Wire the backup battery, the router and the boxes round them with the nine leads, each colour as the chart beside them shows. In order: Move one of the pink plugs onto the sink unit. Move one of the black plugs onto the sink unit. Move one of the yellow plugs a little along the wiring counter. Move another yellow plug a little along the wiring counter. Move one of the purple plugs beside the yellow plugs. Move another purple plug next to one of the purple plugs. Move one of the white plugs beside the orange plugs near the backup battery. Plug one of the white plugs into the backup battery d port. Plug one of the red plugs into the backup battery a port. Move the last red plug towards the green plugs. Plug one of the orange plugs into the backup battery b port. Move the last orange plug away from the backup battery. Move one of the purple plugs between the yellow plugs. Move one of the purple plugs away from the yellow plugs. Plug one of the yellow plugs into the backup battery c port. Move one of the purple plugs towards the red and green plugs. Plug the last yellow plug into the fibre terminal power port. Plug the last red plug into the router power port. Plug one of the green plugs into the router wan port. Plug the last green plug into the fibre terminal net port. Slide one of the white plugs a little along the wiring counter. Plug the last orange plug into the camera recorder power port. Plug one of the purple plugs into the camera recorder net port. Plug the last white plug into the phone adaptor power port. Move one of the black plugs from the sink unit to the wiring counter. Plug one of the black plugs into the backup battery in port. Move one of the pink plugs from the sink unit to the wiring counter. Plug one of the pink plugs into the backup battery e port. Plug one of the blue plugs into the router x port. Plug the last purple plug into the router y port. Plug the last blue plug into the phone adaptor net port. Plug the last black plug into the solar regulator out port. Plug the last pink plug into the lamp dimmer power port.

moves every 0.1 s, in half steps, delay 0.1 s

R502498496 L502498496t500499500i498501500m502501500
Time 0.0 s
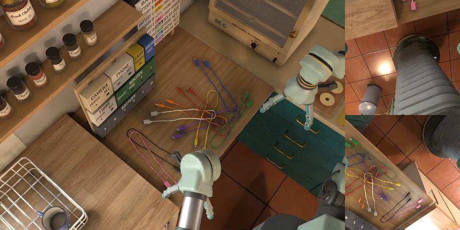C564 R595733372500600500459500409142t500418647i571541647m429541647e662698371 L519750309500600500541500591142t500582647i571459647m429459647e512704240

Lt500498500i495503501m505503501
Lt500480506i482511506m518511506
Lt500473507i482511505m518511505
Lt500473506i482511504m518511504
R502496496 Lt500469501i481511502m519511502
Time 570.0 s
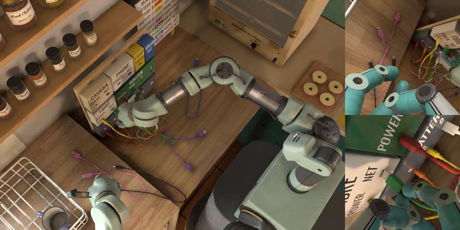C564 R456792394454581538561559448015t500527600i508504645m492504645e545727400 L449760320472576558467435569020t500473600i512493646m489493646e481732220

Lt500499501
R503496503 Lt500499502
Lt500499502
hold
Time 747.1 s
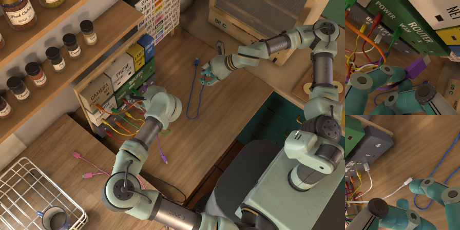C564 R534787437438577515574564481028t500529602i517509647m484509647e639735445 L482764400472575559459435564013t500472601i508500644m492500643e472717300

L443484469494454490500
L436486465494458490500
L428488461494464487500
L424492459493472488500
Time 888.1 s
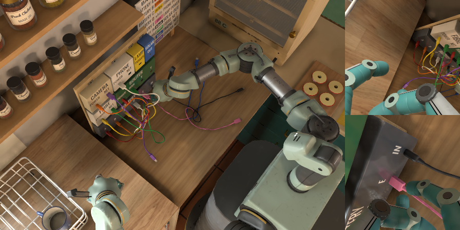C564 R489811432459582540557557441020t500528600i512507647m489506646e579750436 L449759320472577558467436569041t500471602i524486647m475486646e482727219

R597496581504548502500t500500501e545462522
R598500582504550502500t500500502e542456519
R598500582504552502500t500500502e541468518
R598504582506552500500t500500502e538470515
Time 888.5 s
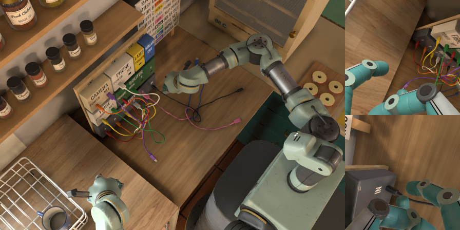C564 R504810445470581551539559429021t500528601i512507647m489507646e587744440 L449760320472577558467436569041t500471602i524486647m475486646e482728219

R598508582506552500500e534478513
R596514584506550500500t500500498e533484511
R595522585506552500500
R589530582506550500500
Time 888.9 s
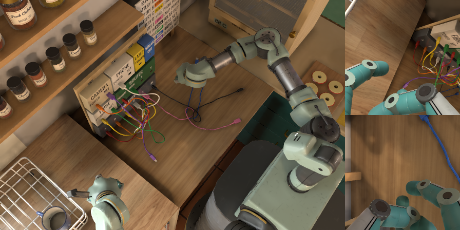C564 R520812459485579559518561423021t500528601i512507647m489507646e593741442 L449759320472576558467436569041t500471602i524486647m475486646e482727219

R579540572506548500500
R564542561504540499500
R544538544504532499500t500500501
R529528528503522497500
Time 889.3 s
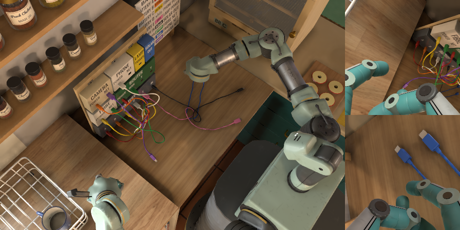C564 R532818470501577563498563423021t500528600i512507647m489507646e596745443 L449760320472577558467436569041t500471602i524486647m475486646e482728219

R515518511t500500502
Rt500500502
hold
R503498500t500500498
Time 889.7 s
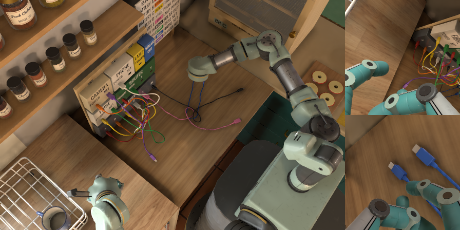C564 R534821473506577564493564424021t500528602i512507647m489507646e595747443 L449760320472577558467436569041t500471602i524486647m475486646e482728219

hold
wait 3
Rt500500501
R501498502
Rt500500502
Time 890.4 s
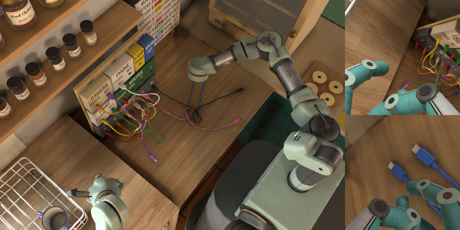C564 R534821473506577564493564424021t500528600i512507647m489507646e595747443 L449760320472577558467436569041t500471602i524486647m475486646e482728219

Rt500500502
hold
Rt500500498
hold
R504502505
R503510513500502503500e492502499
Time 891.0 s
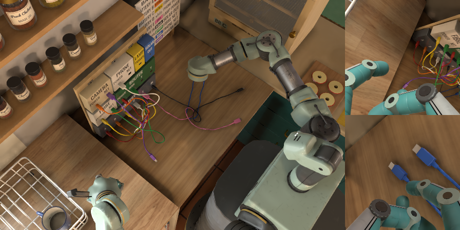C564 R534821473506577564493564424021t500528600i512507647m489507646e595747443 L449760320472577558467436569041t500471602i524486647m475486646e482728219

R504524523500504503500e489508496
R504536533t500500501e485514494
R504538530501504502500e485524494
R504536523t500500502e488528495
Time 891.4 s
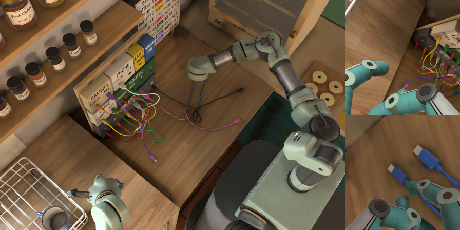C564 R534826477507577564491564424021t500528600i512507647m489507646e594748442 L449759320472577558467436569041t500471602i524486647m475486646e482727219

R504528515t500500502e492526496
R505518512e496522498
R503508510t500500498
Rt500499497
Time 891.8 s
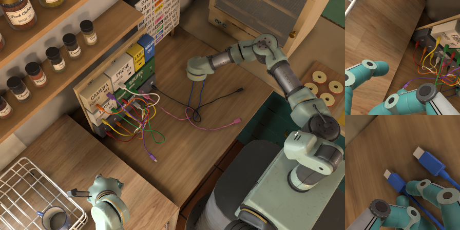C564 R535830480507577564490564424020t500528602i512506646m489506646e593751442 L449760320472577558467436569041t500471602i524486647m475486646e482728219

Ri500502501m498501501
Ri500503502m497502502
Rt500500501m497502503
Ri501505502m496503503
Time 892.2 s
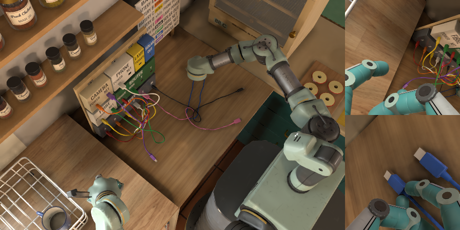C564 R535830480507577564490564424019t500527599i511506646m489506646e593752442 L449759320472576558467436569041t500471602i524486647m475486646e482728219

Ri502506502m496504503
Rt500501502i488496494m511495495
Ri485494492m514493492
Ri487494492
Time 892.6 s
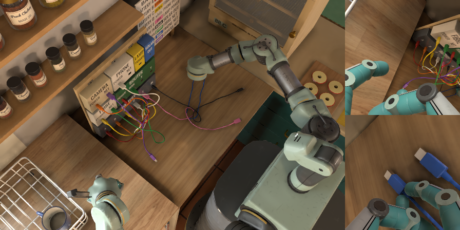C564 R535831480507577564490564424015t500528602i508504645m491504646e593752442 L449760320472577558467436569041t500471602i524486647m475486646e482728219

Rt500500499i490497495m511497495
Rt500499498i490499496m510500496
Ri491500496m510501496
hold
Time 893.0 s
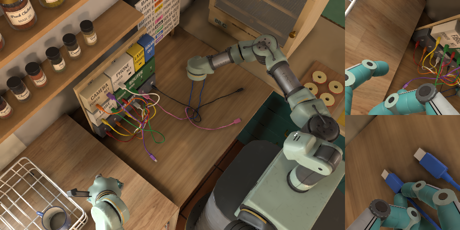C564 R535831480507577564490564424014t500528600i508503645m491502646e593752442 L449759320472577558467436569041t500471602i524486647m475486646e482728219

hold
hold
hold
hold
hold
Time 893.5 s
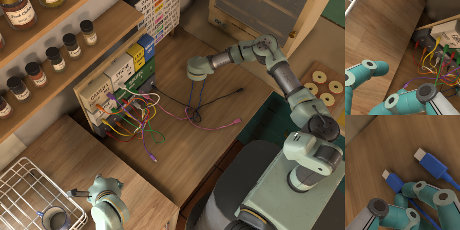C564 R535831480507577564490564424014t500527600i508503645m492503646e593752442 L449760320472577558467436569041t500471602i524486647m475486646e482728219

R503490500
R503480500
R503464500500498500500
R503450500500494500500
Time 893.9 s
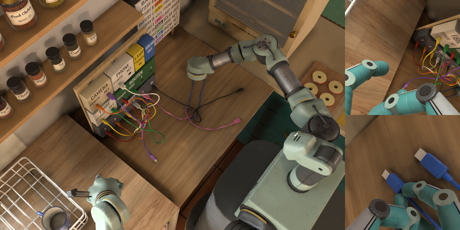C564 R535829480507577564490564424014t500527600i508503645m492503646e594750442 L449760320472577558467436569041t500471602i524486647m475486646e482728219

R500440497497484500500
R496432493497472500500
R493428485497462500500
R492426481497454500500
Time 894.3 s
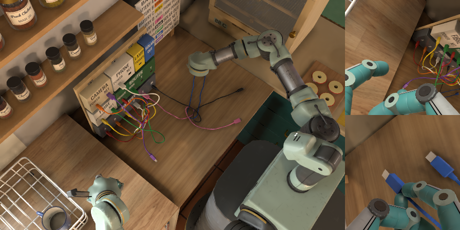C564 R534820480501577564498564423014t500527600i508503645m492503646e599744444 L449760320472577558467436569041t500471602i524486647m475486646e482728219

R489428478497452500500
R488430476497450500500
R484432472497450500500
R481432469497448500500
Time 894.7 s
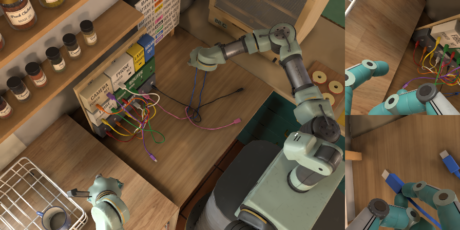C564 R531809476485578561518563424014t500527600i508503645m492503646e608738446 L449759320472577558467436569041t500471602i524486647m475486646e482728219

R476434462497448497500
R474436457499448498500
R468438449499448498500e519468497
R465440443497450500500
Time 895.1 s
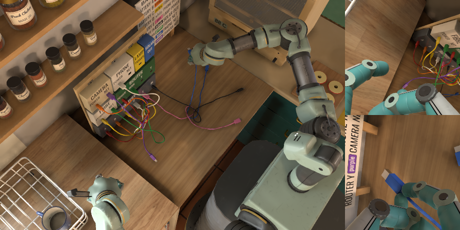C564 R527799470469579553540561432014t500527600i508504645m492503646e614733446 L449759320472577558467436569041t500471602i524486647m475486646e482728219

R460446437497450500500
R456452432497450500500
R453458425499450498500
R446462417500454500500
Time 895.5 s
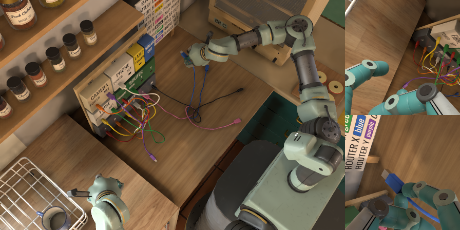C564 R520791460456580542558560445014t500527600i508504645m492503646e614729445 L449759320472577558467436569041t500471602i524486647m475486646e482728219

R440466407500466500500
R432472398500478500500e425476482
R423482392e403474474
R414494392500498500500e381478464
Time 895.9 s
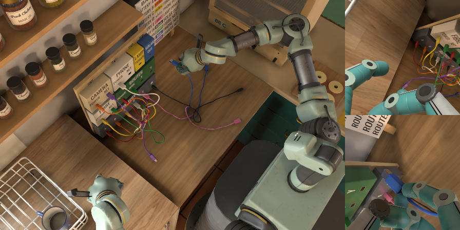C564 R510786445450580533567560457014t500527600i508504645m492503646e604725443 L449759321472577558467436569041t500471602i524486647m475486646e482728219

R411508403503506500500
R411516418504512499500
R420522439509516498500
R433522454509516498500
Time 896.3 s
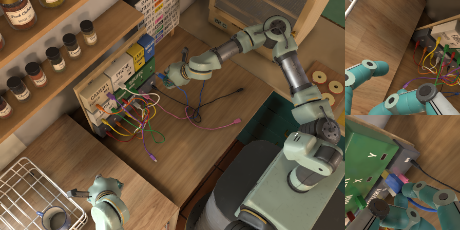C564 R495787430451580536566560456014t500527600i508503645m492503646e585724436 L449760320472577558467436569041t500471602i524486647m475486646e482728219

R453518472509514498500
R470512483
R485506492
hold
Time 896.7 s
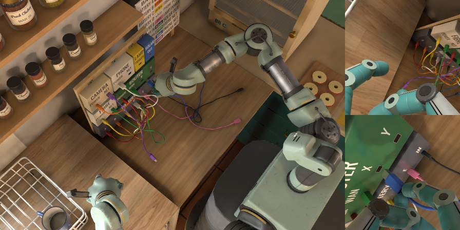C564 R487790425455579542564561453014t500527600i508503645m492503646e574724430 L449760320472577558467436569041t500471602i524486647m475486646e482728219

hold
hold
hold
R503496500500502500500
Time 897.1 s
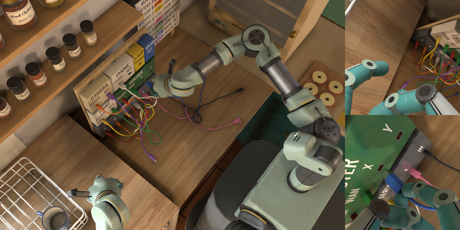C564 R486791425455579542564561453014t500527600i508503645m492503646e574725430 L449759320472577558467436569041t500471602i524486647m475486646e482728219

hold
hold
hold
R501500504500500503500
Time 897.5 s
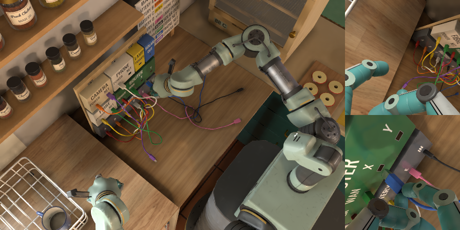C564 R486791425456579543563561453014t500527600i508503645m492503646e574725430 L449760320472577558467436569041t500471602i524486647m475486646e482728219

R498500507497500505500
R495502509494500508500
R495502509492500509500
hold
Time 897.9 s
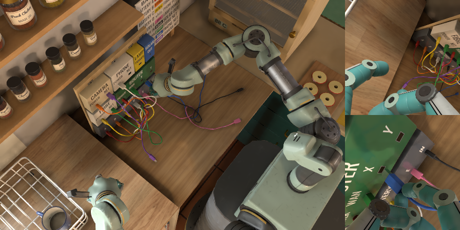C564 R485791426453578541561562451014t500527600i508503645m492503646e575727431 L449760320472577558467436569041t500471602i524486647m475486646e482728219

hold
hold
hold
R503498500
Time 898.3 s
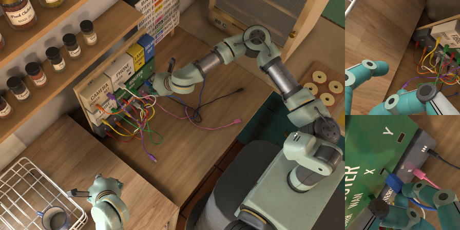C564 R485792426452578540560563451014t500527600i508503645m492503646e576727432 L449760320472577558467436569041t500471602i524486647m475486646e482728219

hold
R501498502
R498500501497500500500
R494502502
R493504504
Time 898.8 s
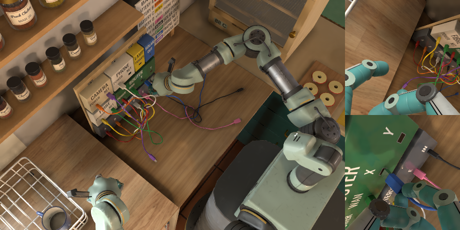C564 R484792427452578539561562450014t500527600i508503645m492503646e575728432 L449760320472577558467436569041t500471602i524486647m475486646e482728219

R493502504
R495498504
R498496504
hold
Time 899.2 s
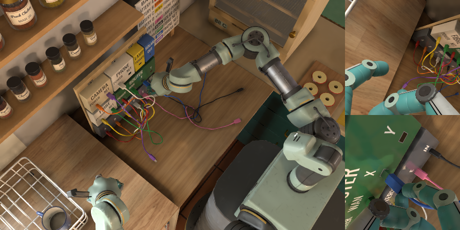C564 R483793427452579539561562450014t500527600i508504645m492504645e575729431 L449760320472577558467436569041t500471602i524486647m475486646e482728219

hold
hold
hold
hold
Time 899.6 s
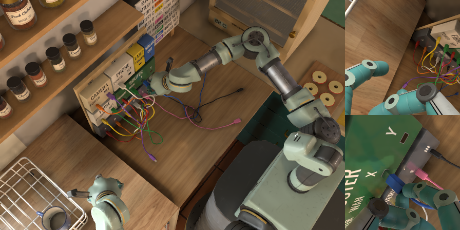C564 R483792427452579539561562450014t500527600i508505645m492504646e575729431 L449759320472577558467436569041t500471602i524486647m475486646e482728219

R500496500
R497494500
R498494501
R498492504
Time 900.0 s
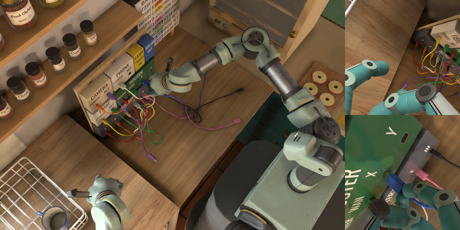C564 R483792427452579539561562450014t500527600i508505645m492504646e574729431 L449759320472577558467436569041t500471602i524486647m475486646e482728219

R501494507
R502498509
R502500506
R500502503
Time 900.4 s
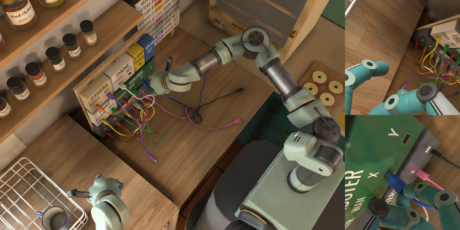C564 R483792428452579539561562450015t500527600i508506645m492506646e575729431 L449759320472576558467436569041t500471602i524486647m475486646e482728219

R498500501
R498496501
hold
hold
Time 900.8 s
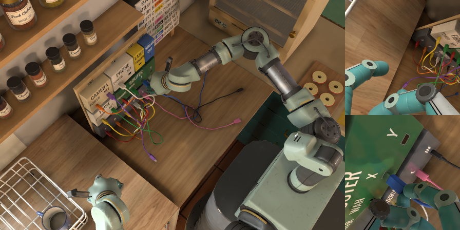C564 R482792428452579539561562450015t500527600i508506645m492506646e574729431 L449759320472577558467436569041t500471602i524486647m475486646e482728219

hold
hold
R497494503
R495490504
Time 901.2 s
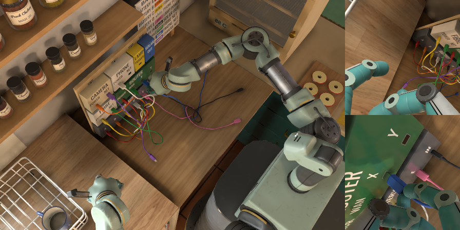C564 R482792428452579539561562450015t500527600i508506646m492506646e574729431 L449759320472577558467436569041t500471602i524486647m475486646e482728219

R491488508
R486488512
R483488517t500501502
R480488520
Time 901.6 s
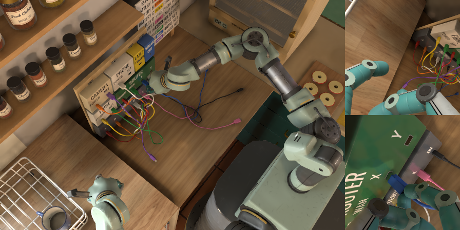C564 R481791428452579539561561450017t500527600i508508646m492508646e573729431 L449759320472576558467436569041t500471602i524486647m475486646e482728219

R477488522t500500499i491492494m509493494
R475490526m509491494
R478494524
R480492522i490491494m508491495
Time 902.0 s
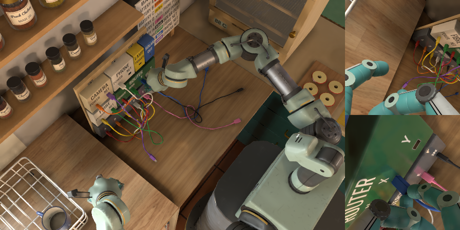C564 R479790430453580538561560449022t500528600i509513647m493512646e572729430 L449759320472576558467435569041t500471602i524486647m475486646e482727219

R481496521i491490495
R484498519
R493502511
R503506503
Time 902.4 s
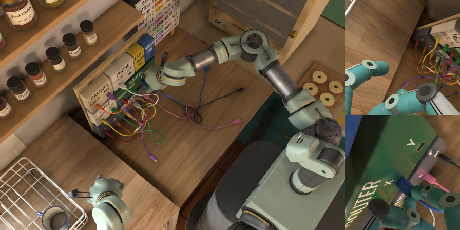C564 R478789430453580538562560449027t500528599i510516647m493516647e572729429 L449759320472576558467435569041t500471602i524486647m475486646e482727220

R510510497
R516510491
R515508493
Rt500501503i491494495
